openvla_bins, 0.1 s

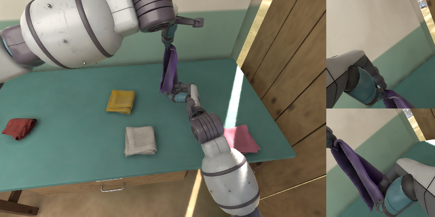R 29 -75 688, -77 -22 61, 58 -65 50, 8, tips 21 41 153, 29 72 154, 6 67 155. L 19 -246 570, 3 32 95, -9 94 -31, 0, tips 19 -46 153, 30 -65 155, 6 -62 154. Base. Head -6 52. Camera 1451, 0 -62 -78

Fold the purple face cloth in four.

128 128 128 128 128 128 3 128 129 128 128 127 128 128 127 128 128 128 128 128 128 128 0 128 128 128 128 128 128 128 128 128 128 128 128 128 128
